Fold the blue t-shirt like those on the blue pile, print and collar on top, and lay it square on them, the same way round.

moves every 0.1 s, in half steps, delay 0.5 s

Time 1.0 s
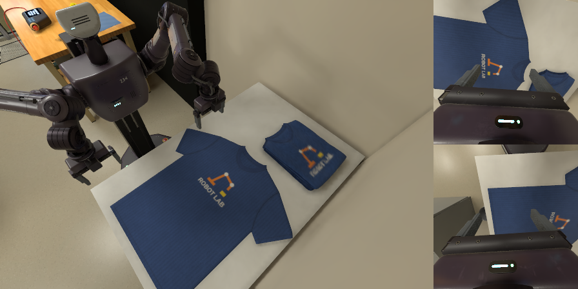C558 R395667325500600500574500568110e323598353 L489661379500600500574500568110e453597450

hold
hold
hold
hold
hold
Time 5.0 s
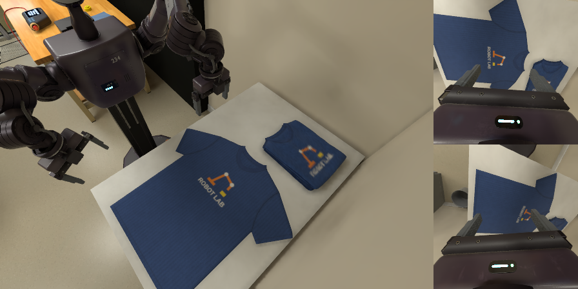C558 R400642321523596516541476588110e316574349 L491633374500600500575500566110e459570444

R454502446489496465500e441548505
R448512444492506471500e445550508
R444524443494512477500e451554506
R446536448495514482500e456558505
R451546456499514484500e464560501
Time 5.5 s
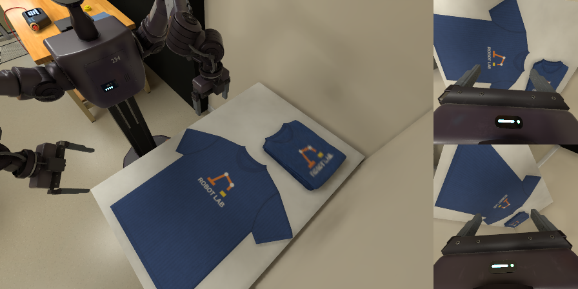C558 R398641314552581528494471596110e301584348 L490633374500600500575500566110e459570444

R463556465499512484500
R476564476499508486500
R491572487501504488500e487570487
R506576498503502490500e495574482
R521580510503498492500e506576476
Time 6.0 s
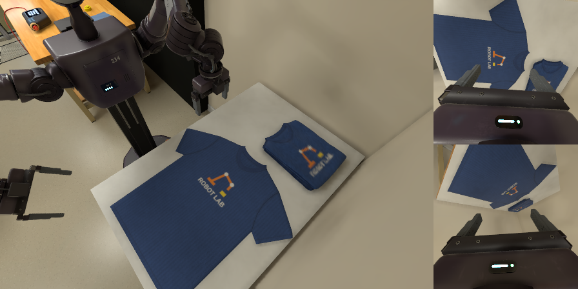C558 R383648298572567518495479598110e285599350 L490633374500600500575500566110e458570444

R533582519502494496500e518570473
R542580527502490500500e527564468
R548578534502488504500e533558464
R553572540499486508500e541548463
R555568544497482512500e549538462
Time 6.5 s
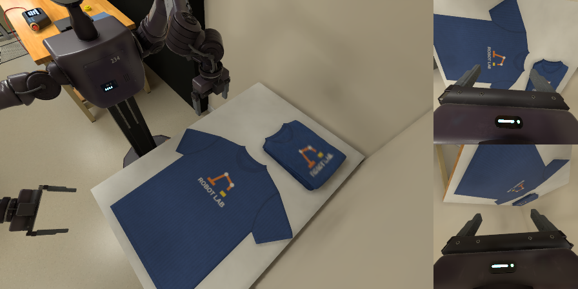C558 R380667293581557516497478598110e280618349 L490633374500600500575500566110e459570444

R551564546495480514500e553528460
R547558544493478515500e557518464
R539554543488476519500e561510461
R531546539486474521500e563502465
R524540532484474521500e563494467
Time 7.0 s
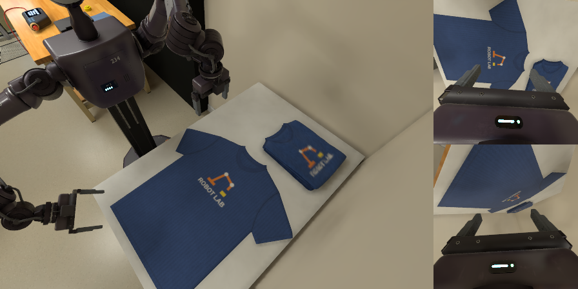C558 R392687299578558524487477596110e286634341 L490633374500600500575500566110e459570444

R516536523482476523500e560484473
R507530515480476523500e558476474
R500522504478476522500e556474480
R492518495476478522500e552470482
R487512489476480522500e549464488
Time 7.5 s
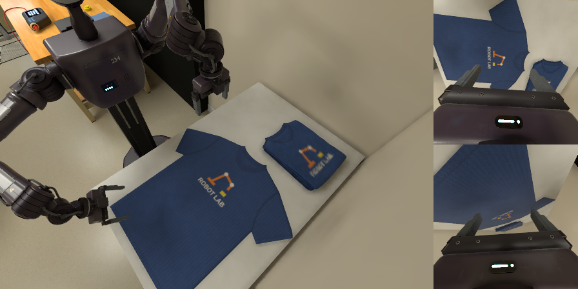C558 R405705311558574535467482593110e301637331 L491633374500600500575500566110e459570444

R483506483476482522500e549462488 Le499504490
R482502477478484522500e543462489
R478496472478486520500e542466495
R476492470479488518500e536468497
R476490470481488517500e532470499
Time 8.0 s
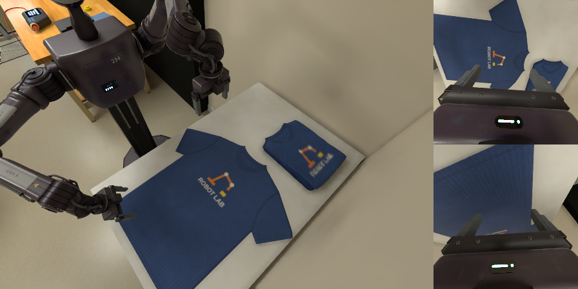C558 R405712312533590529450491586110e315631325 L490633374500600500575500566110e458570444

R478488472483490515500e530472500
R482486475485494513500e528478500
R484486479489494511500e522478502
R487488485491496509500
R491490489491498507500
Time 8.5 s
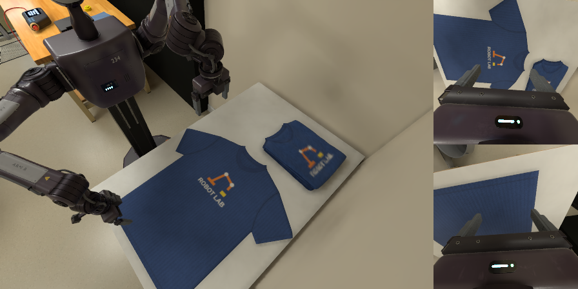C558 R399712304512598512439497579110e324621323 L490633374500600500575500566110e459569444

R494494496
R496496500
hold
hold
hold
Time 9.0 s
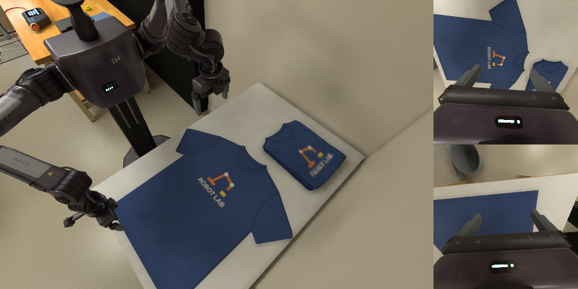C558 R395709297501600501435500576110e329614324 L490633374500600500575500566110e458570444

hold
hold
R502498506
hold
R500496506
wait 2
R500500502 L503510508500506500500
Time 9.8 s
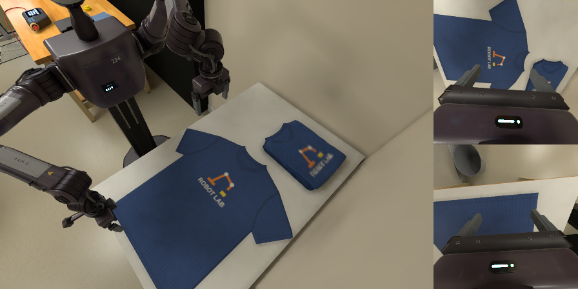C558 R394709297500600500435500576110e329614324 L490633374500600500575500566110e458570444

R500502502500498500495 L505522510500512500495e510502505
L507530513500516500500e509500511
R500502504500500500492 L509532515500518500492e511500513
L511540517500520500500e517506513
R500504502 L511544519498522500495
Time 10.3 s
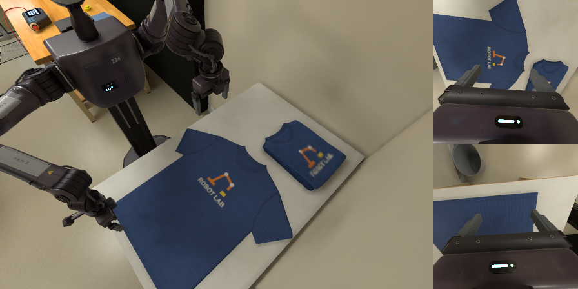C558 R394709297500600500435500576110e329614324 L491633374500600500576500565110e458570444

R500504502498500500495 L513548519498526500500
R500504502498500500491 L515552519500528500496
R500504502 L514556521500530500500e538530507
R500506502500500500495 L514556521500530500495e543536509
R500506504 L516560523500532500500e541538509
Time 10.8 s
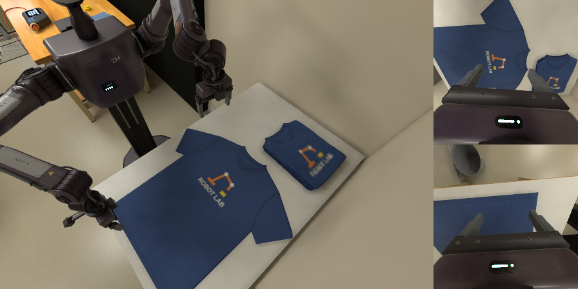C558 R394710297500600501434500575102e329614324 L493643377500600501586499551097e462570449

R500506504500500500495 L516562523500534500495e537536509
R498506504 L516564523500534500500e538540507
R498506502500500500494 L516564521500534500494e536540507
R498506502 L516566523500536500500e533544509
R500506502500500500495 L516566523498536500495e533548509
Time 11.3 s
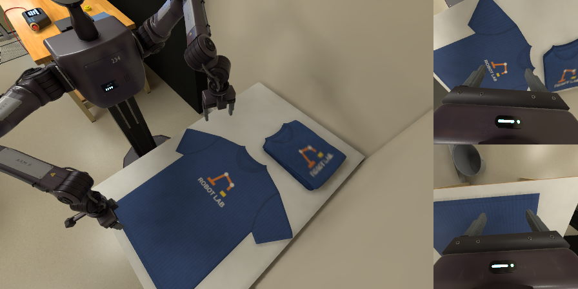C558 R394712297500600500434500575088e330615324 L497658382500600500597500526088e471576454

R498506502 L516566523498536500500e533552509
R498504502500500500495 L518564523500534500495e530548506
R498506502 L516564523500534500500e526546504
R500506502500500500495 L514562521500534500495e524548506
R498506502 L514560521500532500500e520546504
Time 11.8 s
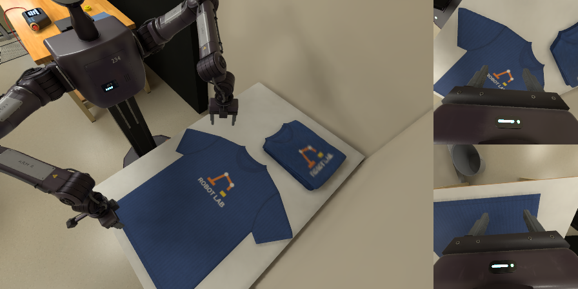C558 R394714297500600500434500575072e330616323 L502677388500600500600500492072e481586458

R498506502498500500496 L516558521500530500496e516544503
R498506502 L515556519498530500500e514542503
R498504502500500500497 L513552519498528498497e514542503
R498502502 L511548517500526498500e512542503
R498504502500500500497 L511544517500524500497e510540503
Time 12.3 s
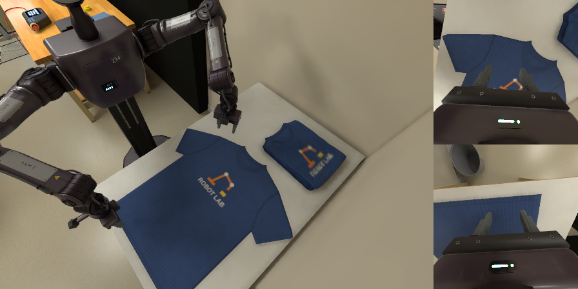C558 R394716297500600500434500575062e331616323 L507695393500600500591501459062e489599462

R500504500 L509540513500522500500
R500502500 L507534513500520500500
R498502502 L507528513500516500500
R498502504 L505522508498512500500
L502512506
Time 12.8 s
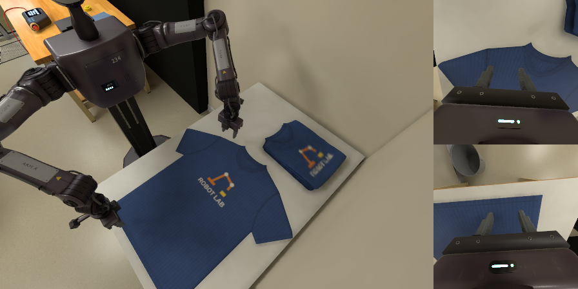C558 R394718297500600500434500575052e331617323 L511710398500600500577500436052e493611465

R498500502500500500497 L500504504500502500497
L498498502500500500497
hold
hold
L498498502500500500497
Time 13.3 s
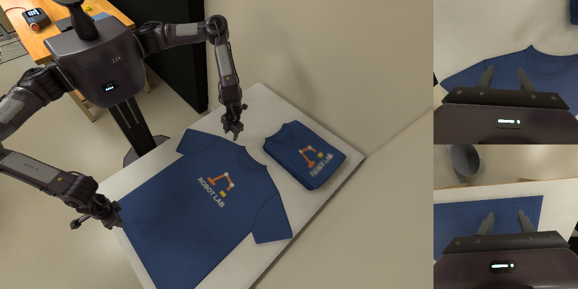C558 R394719297500600500434500575052e331618323 L513719401500600500566500425052e495616465

hold
hold
hold
hold
R498498500 L498498502
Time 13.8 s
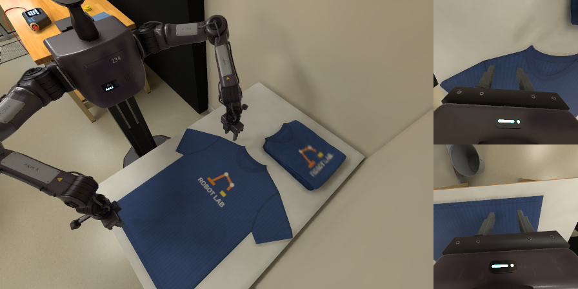C558 R394719297500600500434500575049e331618323 L513719401500600500566500425049e495616466

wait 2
L498498502
hold
R498500502 L498500502
R498506502 L498506502e502516496
R498514502 L498514502e502522494
R498520502 L500522502e503524492
R498524502 L500526502e503524492
R500530500 L498530502
R498534500 L498532500
R498532500 L500532498
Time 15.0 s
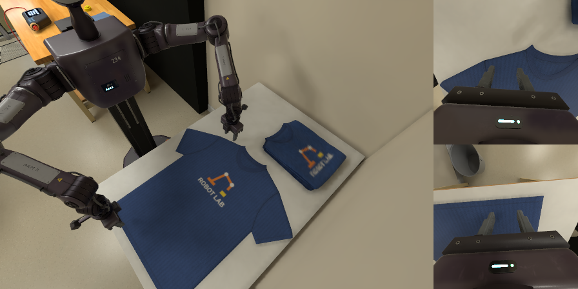C558 R394719297500600500434500575049e331618323 L513719401500600500566500425049e495617466

R498532502 L498534500
R498530502 L498532502
R500528502 L500528502498502498500
R498522502 L500522502
R498516500 L498516502
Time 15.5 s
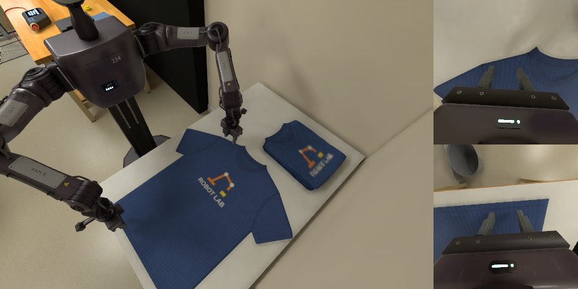C558 R394727297500600500434500575049e333622322 L513727401500600500566500425049e495623464

L498510502
hold
hold
R498506502 L498506502
R498504502500500500496 L498504502502500500496
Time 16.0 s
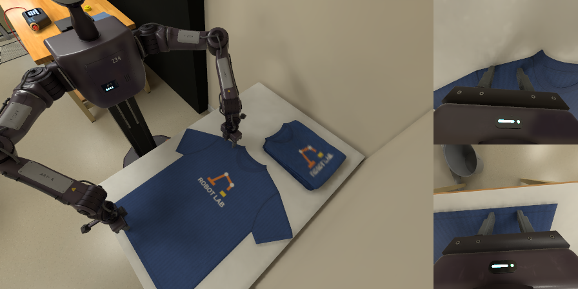C558 R394735296500600500434500575049e335626322 L513735400500600500565500424049e495627462

R498502500
hold
L498504502500500500500
hold
hold
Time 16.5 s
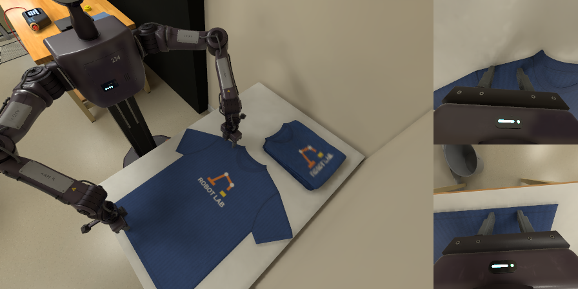C558 R394735297500600500434500575049e336626322 L513735400500600499565499424049e495627462

R498502502500500500495 L498504502500500500495
hold
R498504502500500500497 L498504504500500500497
R498504502500500500494 L498504504500500500494
hold
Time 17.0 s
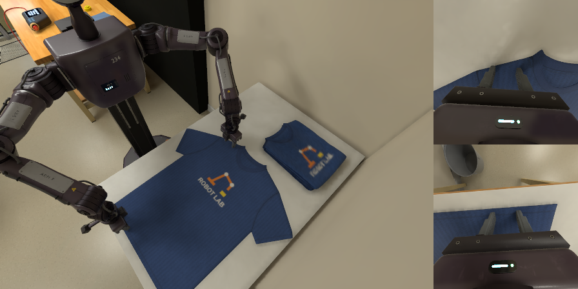C558 R394735296500600500434500575045e336626322 L513735400500600500565499424045e495627462

hold
R498502502500500500495 L498504502502500500494
Re512494501
hold
L498504504
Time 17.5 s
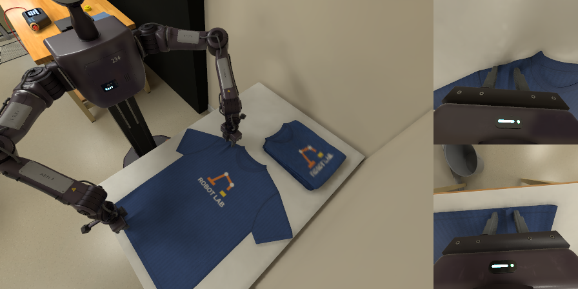C558 R394735296500600500434500575035e336626322 L513735400501600499565499424036e495627462

hold
R498502502500500500495 L498504504500500500495
hold
R498502502500500500497
hold
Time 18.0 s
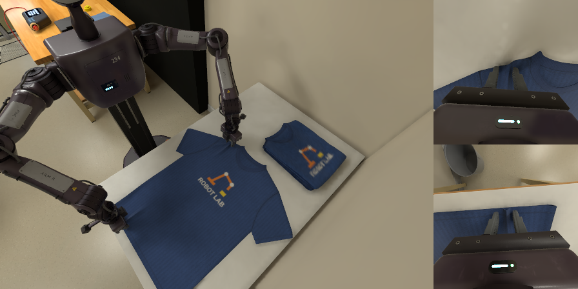C558 R394735296500600500434500575030e336625322 L513735400501600500565499424030e495627462

R498504502500500500497 L498504504502500500494
hold
hold
hold
R496502504500500500494 L498504504500500502495
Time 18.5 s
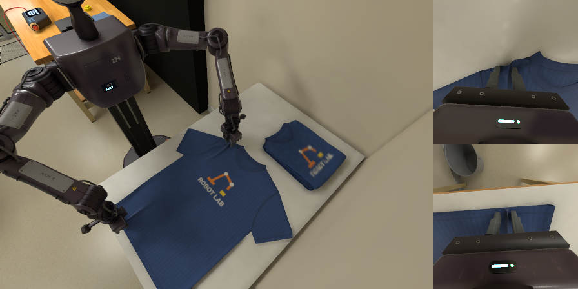C558 R394735296500600500434500575023e336625322 L513735400501600499565499424026e495627462

hold
hold
hold
R498504502500500500493 L498504504502500500492
R498504502500500500493 L498504504502500500492
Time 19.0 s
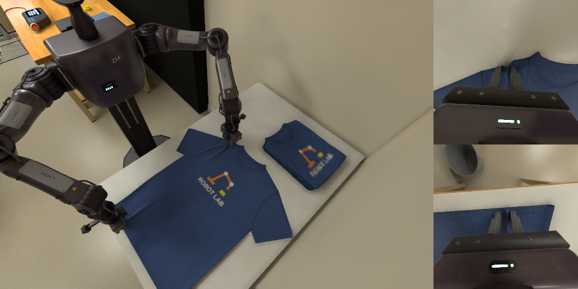C558 R394735296500600500434500575015e336625322 L513735400501600500565499424016e495627462

R498502502500500500495 L498504506500498500495
hold
L498504504502500500500
hold
hold
hold
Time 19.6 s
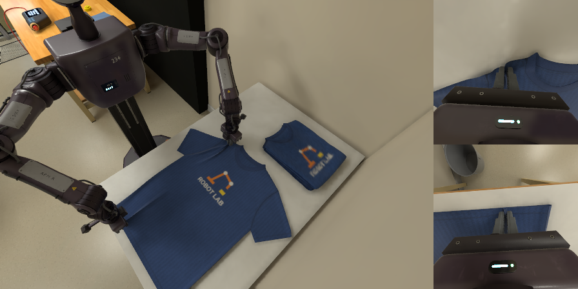C558 R394735296500600499434501575006e336625322 L513735400500600500565499424006e495627462

hold
hold
R498504502500502500512
hold
hold
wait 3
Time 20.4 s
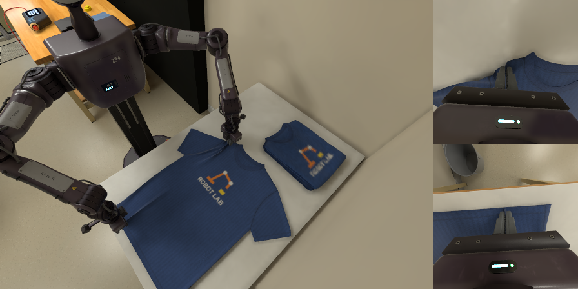C558 R394735296500600499434501575002e336625322 L513735400501600500565499424003e495627462

R496502502502500500512
hold
hold
hold
R498504502500500500512
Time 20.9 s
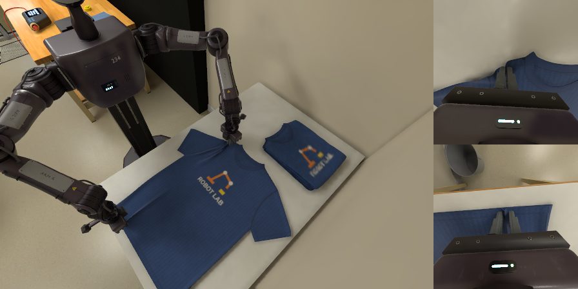C558 R394735296500600499434501575014e336625322 L513735400501600500565499424003e495627462

hold
hold
hold
R496502504500500502511
hold
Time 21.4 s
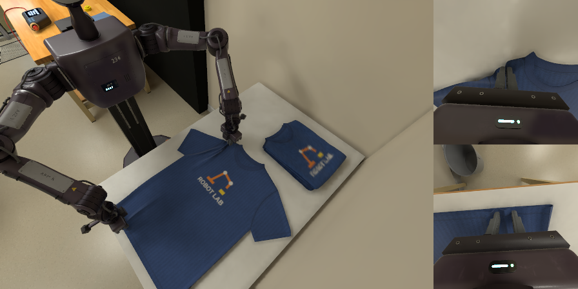C558 R394735296500600500434500575026e336625322 L513735400501600500565499424003e495627462

hold
hold
hold
hold
R498498502500500500504
R498490502
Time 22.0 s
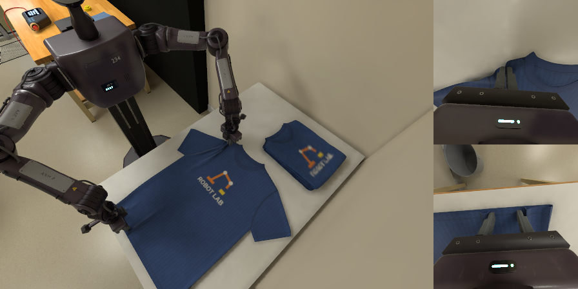C558 R394735296500600500434500575048e336625322 L513735400501600500565499424003e495627462

R498482502500500500507
R498478502
R498482502500508500500
R500490502500522500500
R500496502502530500500
R500500502502534500500
R502498500502534498500
R500498502502534498500
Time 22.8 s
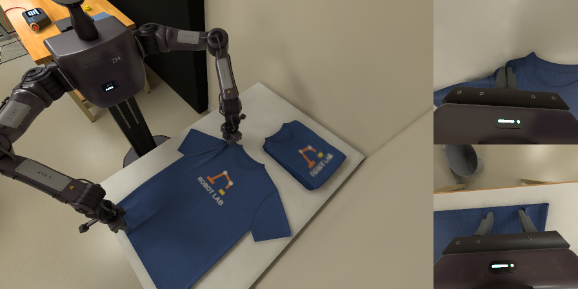C558 R394732296500600500435500576055e335624322 L513735400501600500565499424003e495627462

R500498502502534500500
R498500502502534500500
R500498502502534500500
R500498502502532500500
R502498502502532500503
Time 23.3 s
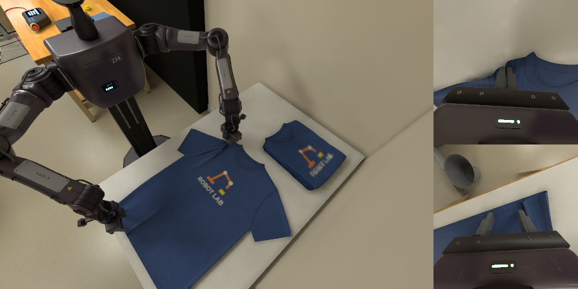C558 R394731296501600501460499592055e334625322 L513735400501600500565499424003e495627462

R500498502502534500500
R500498500502534498500
R500498500502534498500e502502498
R500498502502534500500
R502498502502532500500
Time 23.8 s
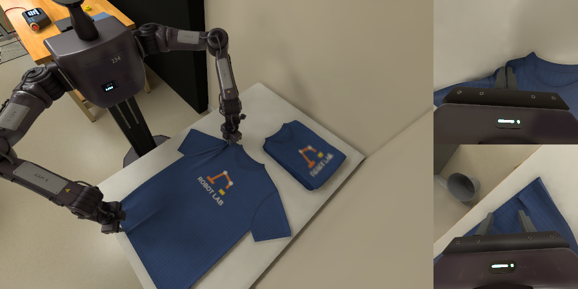C558 R394731296501600503488497599055e333627322 L513735400501600500565499424003e495627462

R500498502502532500500
R500498502502534500500
R500498502502534500500
R500498502502534500500
R500498500502534498500
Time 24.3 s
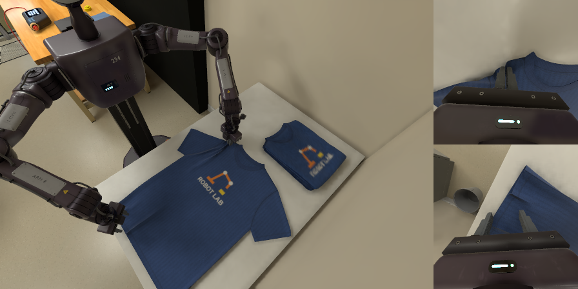C558 R395731296503600505524495597058e332629322 L513735400501600500565499424003e495627462

R500498500502532498500
R502498502502532500500
R500498502502534500500
R500498502502526500500
R500498502500512500500
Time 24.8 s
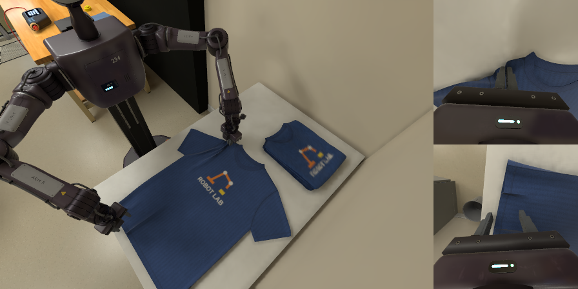C558 R395731296505600505554493584058e330631322 L513735400501600500565499424003e495627462

hold
hold
R500502500
R500508500e512500499
R500512500e514500499
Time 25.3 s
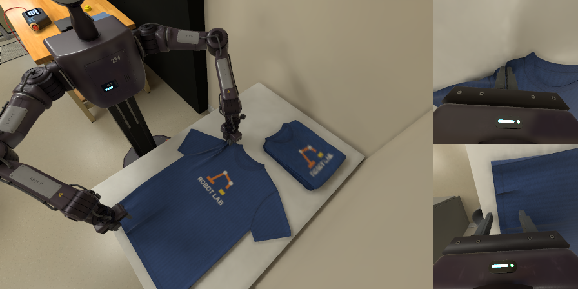C558 R395731296506600506575491566058e329633323 L513735400501600500565499424003e495627462

R500512496
R500514496
R500516498
R500512500
R500508500
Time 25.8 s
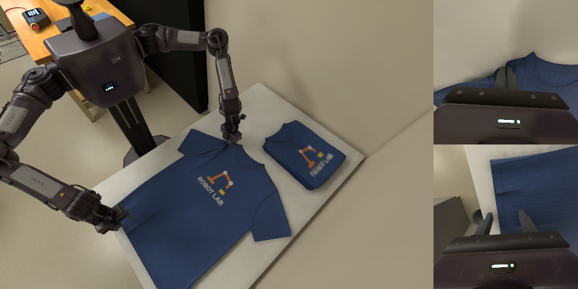C558 R395732296506600505575492566058e329633322 L513735400501600500565499424003e495627462

R500508500500500500503
R500506500500500500503
R500506500500500498503
R500506500502500498503
hold
